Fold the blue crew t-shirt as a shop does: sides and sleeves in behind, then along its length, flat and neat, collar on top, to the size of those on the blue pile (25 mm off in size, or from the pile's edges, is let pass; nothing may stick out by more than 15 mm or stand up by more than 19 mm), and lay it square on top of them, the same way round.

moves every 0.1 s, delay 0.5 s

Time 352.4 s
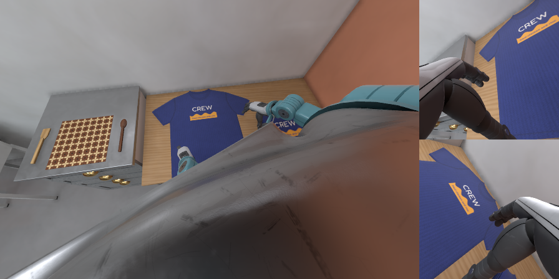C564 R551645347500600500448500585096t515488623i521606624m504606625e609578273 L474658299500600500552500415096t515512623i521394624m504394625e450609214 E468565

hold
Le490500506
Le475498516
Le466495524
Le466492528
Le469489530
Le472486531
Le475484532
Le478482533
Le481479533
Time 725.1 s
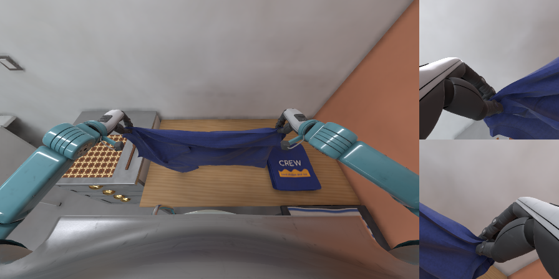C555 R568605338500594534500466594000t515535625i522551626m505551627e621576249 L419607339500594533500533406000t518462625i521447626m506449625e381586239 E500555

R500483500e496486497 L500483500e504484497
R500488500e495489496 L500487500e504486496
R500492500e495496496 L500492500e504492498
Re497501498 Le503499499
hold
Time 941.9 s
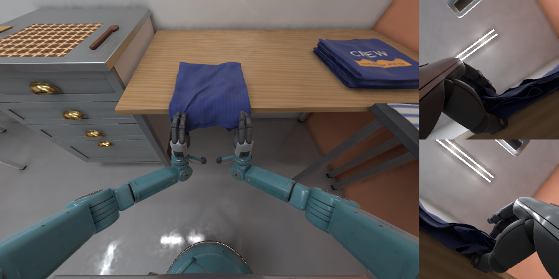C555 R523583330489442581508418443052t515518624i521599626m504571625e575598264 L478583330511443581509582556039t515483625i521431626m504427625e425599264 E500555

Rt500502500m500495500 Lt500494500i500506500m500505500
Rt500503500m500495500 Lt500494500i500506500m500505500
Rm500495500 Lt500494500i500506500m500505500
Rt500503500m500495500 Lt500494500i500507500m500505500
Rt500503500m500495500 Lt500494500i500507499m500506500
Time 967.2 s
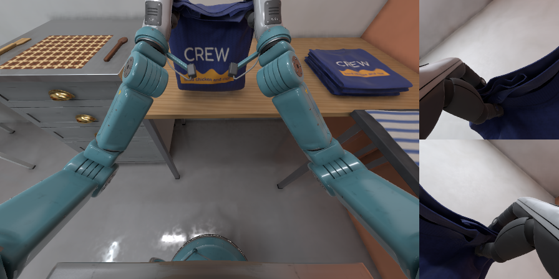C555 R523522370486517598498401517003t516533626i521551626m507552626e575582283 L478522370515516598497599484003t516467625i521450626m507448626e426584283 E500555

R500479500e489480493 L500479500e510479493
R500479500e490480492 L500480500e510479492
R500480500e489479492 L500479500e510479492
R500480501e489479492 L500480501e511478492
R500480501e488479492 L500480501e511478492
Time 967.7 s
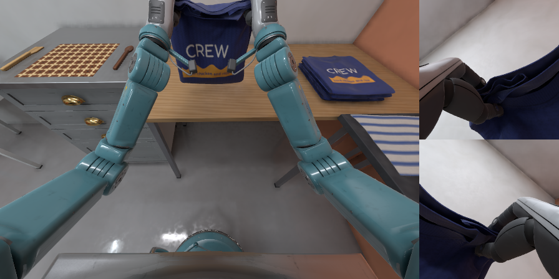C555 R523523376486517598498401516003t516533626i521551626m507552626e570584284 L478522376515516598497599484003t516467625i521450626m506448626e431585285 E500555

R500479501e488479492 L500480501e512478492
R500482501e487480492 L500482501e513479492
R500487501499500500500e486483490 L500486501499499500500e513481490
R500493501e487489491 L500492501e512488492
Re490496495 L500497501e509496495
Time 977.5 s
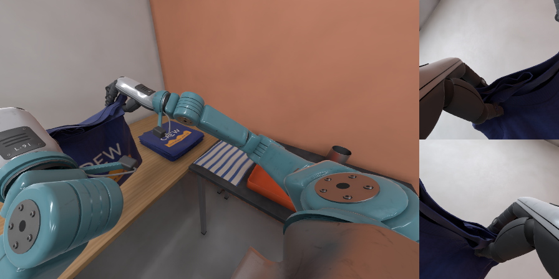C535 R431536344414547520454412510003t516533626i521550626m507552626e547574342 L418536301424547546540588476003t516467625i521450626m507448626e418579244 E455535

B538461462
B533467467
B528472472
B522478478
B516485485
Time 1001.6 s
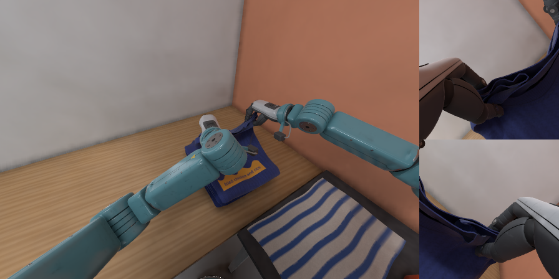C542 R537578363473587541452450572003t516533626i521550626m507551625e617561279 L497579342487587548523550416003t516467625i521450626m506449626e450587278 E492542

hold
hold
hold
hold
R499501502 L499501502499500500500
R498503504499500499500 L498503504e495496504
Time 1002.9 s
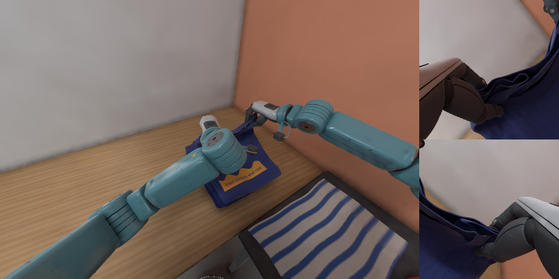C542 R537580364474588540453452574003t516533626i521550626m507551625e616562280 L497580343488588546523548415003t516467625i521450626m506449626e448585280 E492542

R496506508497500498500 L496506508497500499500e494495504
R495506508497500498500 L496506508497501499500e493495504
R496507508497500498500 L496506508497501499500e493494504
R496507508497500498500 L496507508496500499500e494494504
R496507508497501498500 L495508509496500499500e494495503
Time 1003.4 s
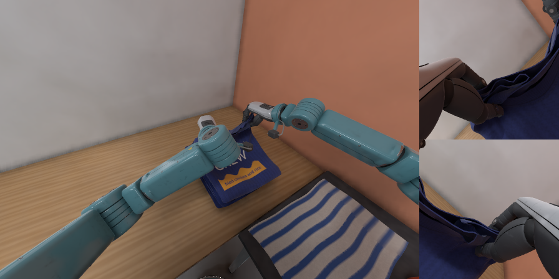C542 R536583368476590537451456576003t516533626i521550626m507551625e612563284 L496583347489590542523543413003t516467625i521450626m506449626e444583282 E492542

R495508508497501498500 L495508509496500499500e494495503
R495509508497501498500 L495508508496500499500e494495503
R496509508497500497500 L496509508496501499500e494495503
R496509508496501497500 L496509508496501499500e494494503
R496509509496501498500 L496509508496501499500e495494503
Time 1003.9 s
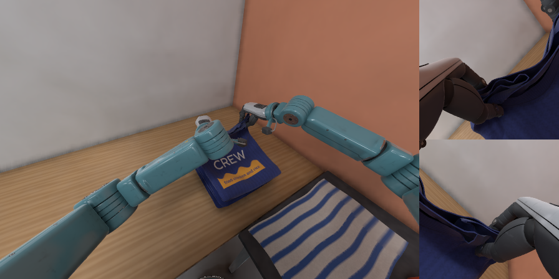C542 R533587372480593531450463578003t516533626i521550626m507551625e607564288 L493587351491593536524538410003t516467625i521450626m506449626e441580284 E492542

R495509508496501498500 L496509508496500499500e496495503
R496509508496501497500 L496509508495500499500e497497502
R496509508497501497500 L495509508495501499500e498498501
R496509508497501498500 L495509508496501498500
R496508507497501498500 L496509508496500498500
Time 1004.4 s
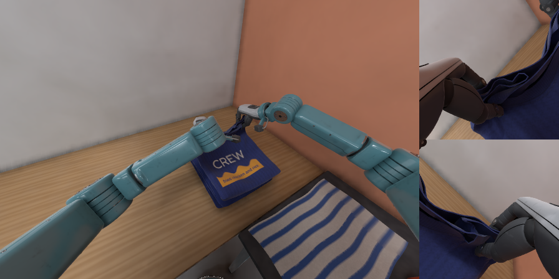C542 R531592376484595526450470581003t516533626i521550626m507551625e602564293 L491592355492595530523531408003t516467625i521450626m506449626e438577286 E492542

R496508507496500498500 L496508507496500499500
R496509507496500498500 L497508507496501499500
R496509507497501498500 L497508507497501499500
R497508506497502498500 L497508506497500499500
R497507506497502498500 L497508505497500499500e499496502
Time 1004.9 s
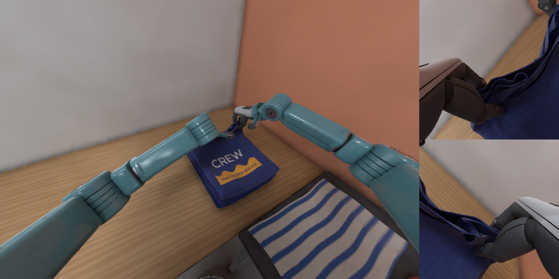C542 R529597380488597520450477584003t516533626i521550626m507551625e596565297 L489597359495597522524522405003t516467625i521450626m506449626e438576286 E492542

R497508505497501498500 L497508505497501499500e498494503
R498508505498501498500 L497508505497501500500e498494503
R498507504498501498500 L497507505497501500500e499494503
R498506504498501499500 L497506504497500499500e499496502
R498505504498501499500 L498505504497500499500
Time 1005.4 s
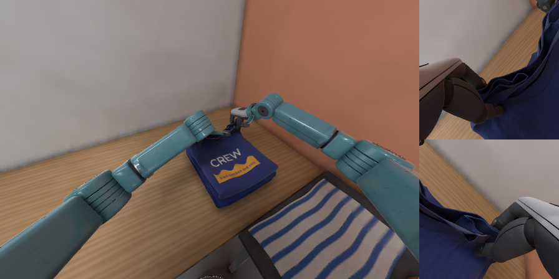C542 R527601383492599514451484586003t516533626i521550626m507551625e590565301 L488601362497599516523516404003t516467625i521450626m506449626e438575287 E492542

R498505504498501499500 L498505504
R498505504498500499500 L499504503498501500500
L499503502
hold
L500500500
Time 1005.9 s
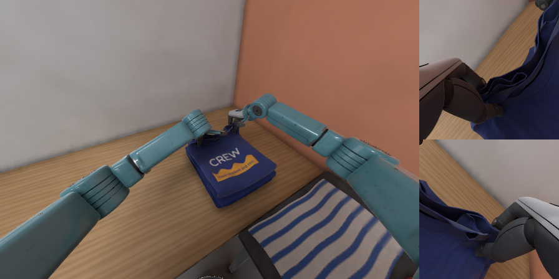C542 R526605385495599509452489587003t516533626i521550626m507551625e585565303 L486605364498599510523510403003t516467625i521450626m506449626e438573288 E492542

hold
hold
hold
hold
hold
hold
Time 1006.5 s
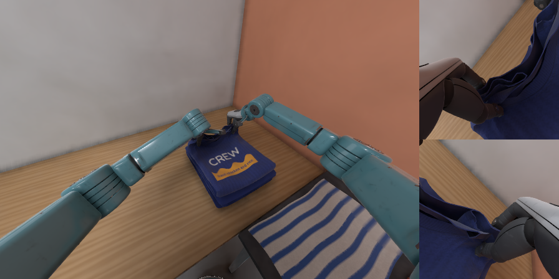C542 R526606386496600508452491587003t516533626i521550626m507551625e583564303 L486607365498600508522509403003t516467625i521450626m506449626e438572288 E492542

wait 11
R501497498501500500500 L501497498501500500500
R503494495502500501500 L502494495503500500500
R504492494503499502500 L503492493503499500500
R504491493503499502500 L504491492503499501500
R505490493503499502500 L504490492504499501500
R505489492504499502500 L504489491505499501500
R505488490504499502500 L505489491505500501500
R505487489504498503500 L505488490505500502500
R506487490505498503500 L506487489505499502500
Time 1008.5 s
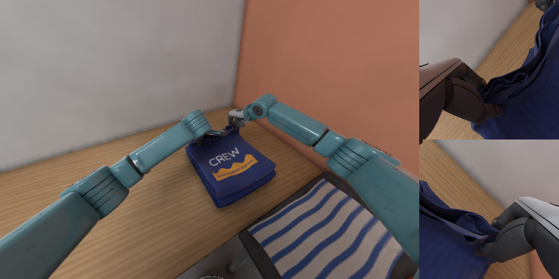C542 R527603384493599512451486586003t516533626i521550626m507551625e588565301 L487603363497599513523513403003t516467625i521450626m506449626e437573288 E492542

R506488489505499503500 L506487488505499501500
R506487488504499503500 L507486488505499501500
R506486488504499503500 L506486488505499502500
R507486488505499503500 L507486488506500502500
R507487488505499503500 L506487488506500502500
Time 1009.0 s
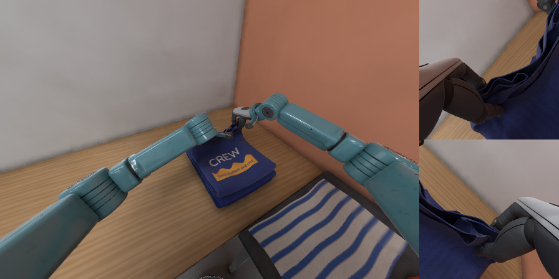C542 R530597379488597520450477584003t516533626i521550626m507551625e596565297 L490597358495597522523523406003t516467625i521450626m506449626e436574287 E492542

R506487488505498503500 L506487488506499501500
R506488488505499503500 L506487488505499501500e502496503
R507488488505499503500 L506488488505500502500
R506489488504499503500 L506489488505500502500
R506490489504500503500 L507490489505500501500e502495502
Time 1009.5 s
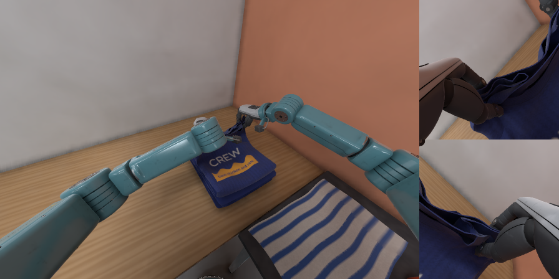C542 R533590373483594528450467580003t516533626i521550626m507551625e605564290 L493590352492594532523534409003t516467625i521450626m506449626e437574287 E492542

R506491490504500503500 L506491489505500501500e501493503
R506492491504500503500 L505492490504500501500e501492503
R505493491503500503500 L505493491504500501500e501492503
R504494492503500502500 L505493492503500501500e501491504
R503495493503500501500 L503494493503500501500e501492504
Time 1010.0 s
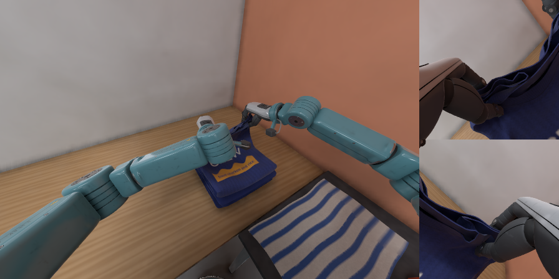C542 R536583367477590536451457576003t516533626i521550626m507552626e612563284 L496583346489590542523543413003t516467625i521450626m506449626e438572288 E492542

R502496496 L502496496e500495502
R501498498
hold
hold
hold
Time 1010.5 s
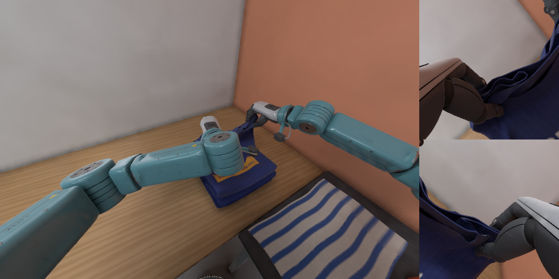C542 R538579363474587542453451573003t516533626i521550626m507552626e617562278 L498579341488587548522550416003t516467625i521450626m506449626e439568290 E492542

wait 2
R499500501 L499500501 B499500500
R497500503 L497500502 B498499499
R495500504500499501500 L495500503 B497498498
R494500506 L494500505 B495497497
R492500507 L492500506500499500500 B493496496
R489499508500499500500e491500511 L490500507 B492496496
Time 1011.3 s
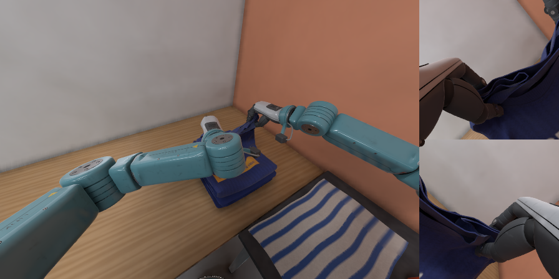C542 R538579362474587542453450573003t516533626i521550626m507552626e617562278 L498579341488587548522550416003t516467625i521450626m506449626e439568290 E492542

R488499510 L489500508500499500500 B491495495
R486500511500499500500 L486500510500499500500 B490494494
R485500512501499500500 L485499510500498501500 B489494493
R484499512501498500500 L485499510 B488494493
R482500513 L483500511500498500500 B487493493
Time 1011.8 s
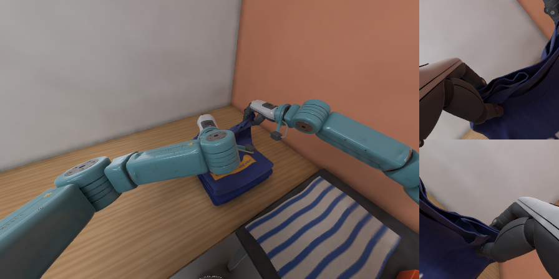C542 R534579366473587541453450573003t516533626i521550626m507552626e614563282 L495579344487587548523550417003t516467625i521450626m506449626e436568290 E492542

R481500514500499500500 L482500512 B486492493
R481500514500498500500 L483500512501499500500 B486492492
R481499514 L482500512501498500500e487496499 B486493492
R481499514500498500500 L481500512500498500500 B486493492
R480500514 L481499512 B486492492
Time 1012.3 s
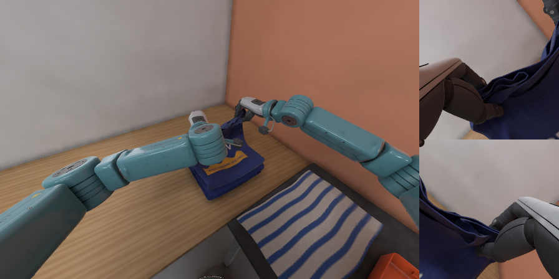C542 R526579372472587541451450571003t516533626i521550626m507552626e606565289 L487579350486587548525550417003t516467625i521450626m506449626e431567290 E492542

R481500514501499500500 L483500511500499500500 B487492492
R482500513501499500500 L484500511500498500500 B487493493
R483500513500498500500 L483500510 B488494493
R483500511 L484500509500499500500 B488494494
R485499510 L486500509500499500500 B489494494
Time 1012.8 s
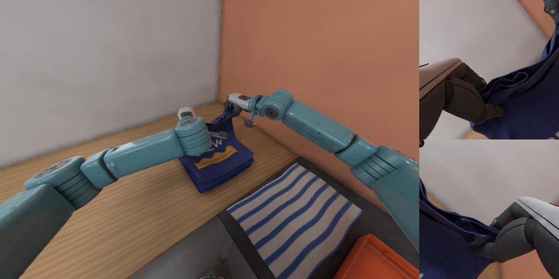C542 R516579380471587540448451570003t516533626i521550626m507552626e596565297 L477579356484587548528550418003t516467625i521450626m506449626e424566289 E492542

R487500509501499500500 L487500508 B490494495
R488500508 L489500506501499500500 B492495495
R489500507500499500500 L490500505 B493496496
R492500506 L492500505500499500500 B495497497
R494499504 L494499503 B496498498
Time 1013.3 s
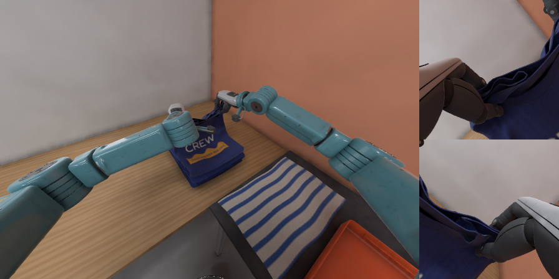C542 R506579386470587539447451569003t516533626i521550626m507552626e586565302 L469579361483587547530550419003t516467625i521450626m506449626e419566288 E492542

R497500503 L497500502 B497499498
R498500501 L498500501
hold
hold
hold
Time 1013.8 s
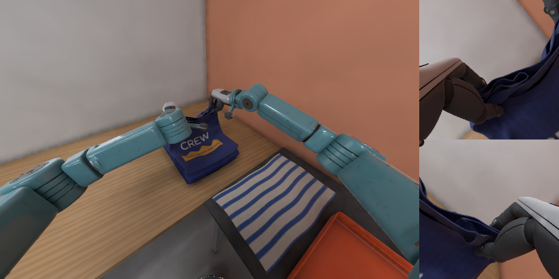C542 R502579390469587539446450568003t516533626i521550626m507552626e580564305 L464579364482587547531550419003t516467625i521450626m506449626e416566287 E492542

hold
hold
hold
hold
hold
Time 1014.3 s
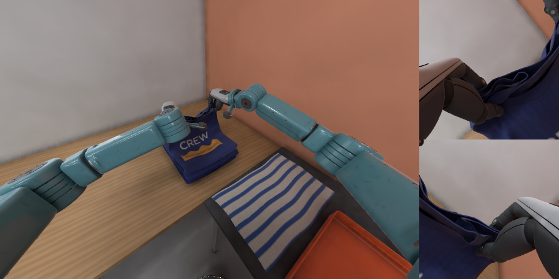C542 R501579390469587539446450568003t515533626i521550626m507552626e579564305 L463579364482586547531550419003t516467625i521450626m506449626e416566287 E492542

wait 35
R501498498 L502498498501500500500
R503496495501500501500 L503496495
R504494494502500502500 L504494494502500501500
R505494493502500502500 L505493494
R505494493502500501500 L505494493502501501500
R505493493502500501500 L505493492502501501500
R505492492502500502500 L505493492502500501500
R506492492502500502500 L506492492503500501500
R506493491502500502500 L507492492503500501500
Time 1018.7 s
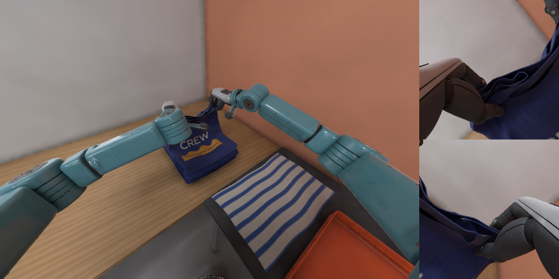C542 R503577388468585541447448567003t515533626i521550626m507552626e583564303 L465577362482585549531552421003t516467625i521450626m506449626e417566287 E492542

R506492491502500502500 L506491491503500501500
R506491490502500502500 L507491490503501501500
R507490490503500502500 L507491490503501502500
R507491490503500502500 L507490490503500502500
R508490490503500502500 L507490490503500502500
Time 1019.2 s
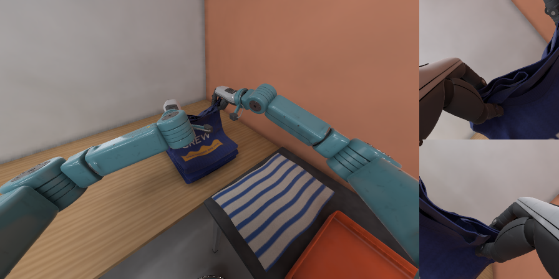C542 R505573383465583544449444565003t515533626i521550626m507552626e588566301 L468573358480582553529557423003t516467625i521450626m506449626e418565288 E492542

R507490489503500503500 L507490489503500501500e503494503
R508490488503500503500 L508489488503500501500
R508489488503500503500 L508490488503500501500
R508490488503500502500 L508490488504501502500
R508490488503501502500 L508490488504501502500
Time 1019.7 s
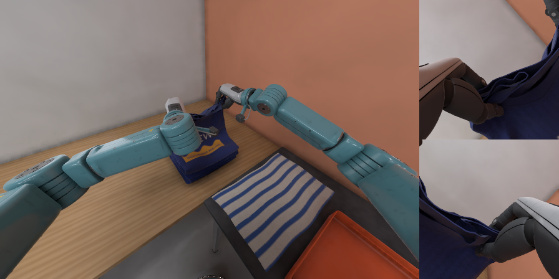C542 R509568378462579548451439562003t515533626i521550626m507552626e593567298 L471568353479579558527562426003t516467625i521450626m507448626e419564289 E492542

R508491487503501502500 L508490488504500501500
R509490488503500502500 L509490487503500501500
R508490488503500503500 L510490487503501502500e516520496
R508490488503500503500 L509491488504501502500e520532492
R508491487503500502500 L507492488504500501500e520530492
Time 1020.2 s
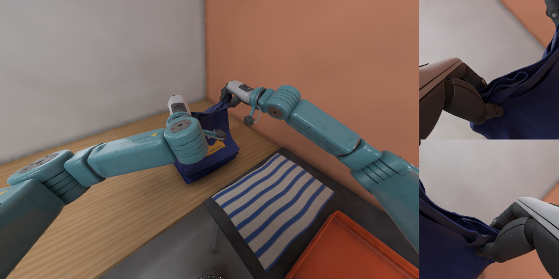C542 R513562372459574553454433559003t515533626i521550626m507552626e599568293 L475562347477574563525567430003t516467625i521449626m507448626e422562290 E492542

R509491488503501502500 L507491488504500501500e519521493
R508491488503501502500 L508491488503500501500e518517494
R508491488503500502500 L508491488503500502500e517513495
R508492488502500502500 L508492488504500502500e515511495
R508491489502500502500 L508492489504500501500e513509495
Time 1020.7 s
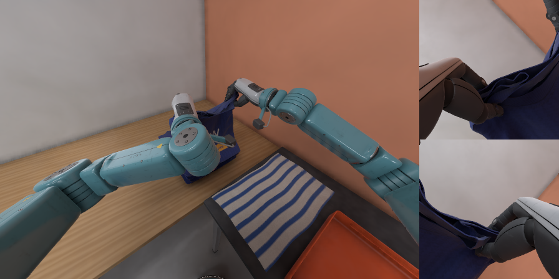C542 R517557366456569557458428555003t515533626i521550626m507552626e605569288 L480557341477570568523572434003t516467625i521449626m507448626e430571288 E492542

R507492489503500502500 L508492489503501501500e513508496
R507493489503501502500 L507493489503501501500e512507496
R507493489502501502500 L507493490503501501500e511506496
R506493490502500502500 L507493490503500501500e511504497
R506494491502500501500 L506494490502500501500e511504497
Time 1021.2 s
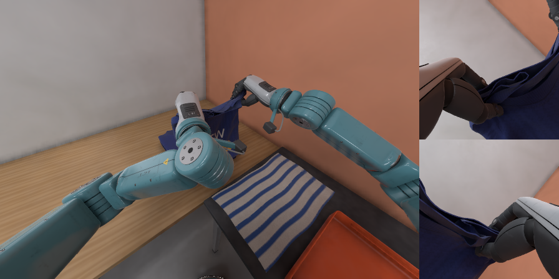C542 R521552360454565561461424552003t515533626i521550626m507552626e610568283 L484552334475565572521576439003t516467625i521449626m507448626e439578285 E492542

R506495492502501501500 L506495491502501501500e509504497
R506495492502501501500 L505495492502501501500e508503497
R505496492501500501500 L505495492e509502497
R505496492501500501500 L505496492501500500500e509502497
R505497493 L505497493e509503497
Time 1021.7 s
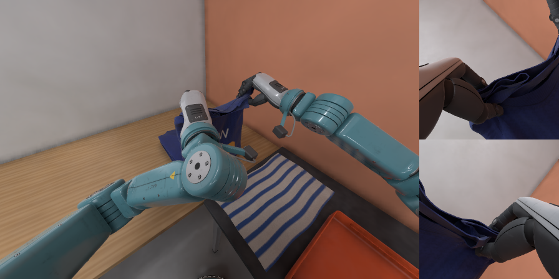C542 R525549354453561564464421549003t515533626i521550626m507552626e614568279 L487548329475561575519579442003t516467625i521449626m507448626e445581283 E492542

R504498494 L504498494e509504497
R502498496 L503499496
hold
hold
hold
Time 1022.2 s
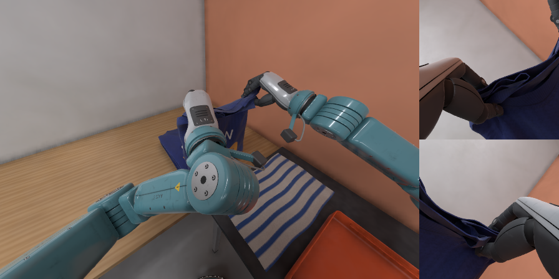C542 R528546350453559566466419548003t515533626i521550626m507552626e617567275 L490546325475559577518581444003t516467625i521449626m507448626e449582282 E492542

hold
hold
hold
hold
R501503500 L500502500
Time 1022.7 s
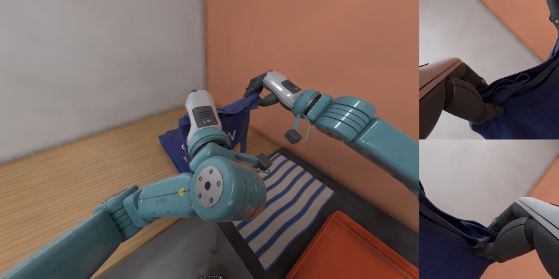C542 R528546349453559566465419548003t515533626i521550626m507552626e618566274 L491546324475559577518581444003t516466625i521449626m507448626e451583281 E492542

R501505500 L500505500
R501506500 L500507500
R500506500 L500507500e494501500
R500508500 L499507500
R500508501 L499507501501500501500
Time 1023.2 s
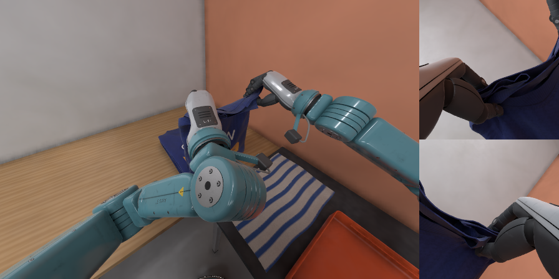C542 R528546349453559565465419548003t515533626i521550626m507552626e618567274 L491546324475559577518581444003t516466625i521449626m507448626e451583281 E492542

R499508502 L499507501e494502500
R498507502 L499507502499500500500e494500501
R497507503 L498507504e494500501
R497507504499500499500 L497507505498500499500e493500501
R496507506498500499500 L496507505e492499501
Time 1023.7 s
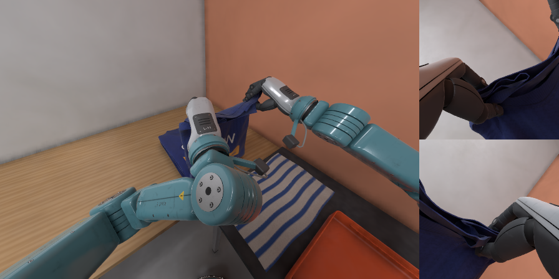C542 R529550349453559565465419548003t515533626i521550626m507552626e618569272 L491550324475558577518581444003t516466625i521449626m507448626e448585280 E492542

R496506507498500499500 L495506506498500499500e491498502
R495505507498500498500 L495506507e491498503
R495505508 L495505508498500499500e492497503
R494504509499499499500 L494504509497500499500e492496503
R494504509498499499500 L494503510497499499500e492495503
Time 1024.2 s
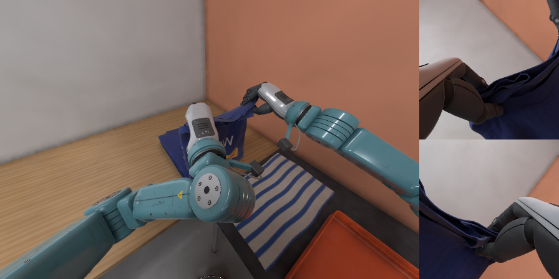C542 R527554351453560565465420549003t515533626i521550626m507552626e617571273 L489554326475560576519580443003t516467625i521449626m507448626e445584281 E492542

R494503510498499498500 L493503510498499499500
R493504510498499498500 L493503510498499499500
R493503510498499498500 L493504510497500499500
R493503510498499498500 L493503510497500499500
R493503511498499498500 L493503511498499500500
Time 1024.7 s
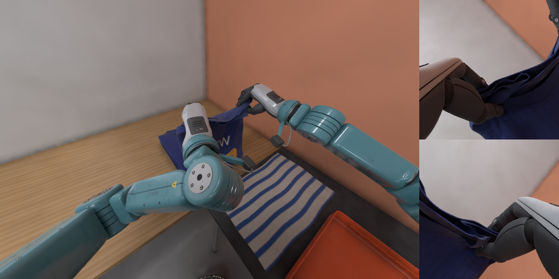C542 R524557356454563562462423551003t515533626i521550626m507552626e613571278 L487557331476564573520577439003t516467625i521449626m507448626e441583282 E492542

R493504511497499499500 L493504511498499500500
R493504511497500499500 L493505511497499499500
R493504510498500498500 L493505510497499499500
R493505510498499498500 L492505510497499499500
R493506510498499498500e494495509 L493506510497500499500
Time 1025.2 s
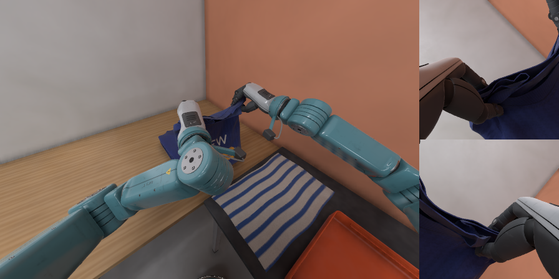C542 R520559361456568559458426553003t515533626i521550626m507552626e609570283 L483559336476568570522574436003t516467625i521449626m507448626e438583282 E492542

R493506510498500498500 L493506510498500499500
R494507510498500498500 L493507510498500499500
R494507510498500498500 L493507510497500499500
R494507510498500498500 L494507509497500499500e495499500
R493507509498499499500 L494507509498500499500e495498500
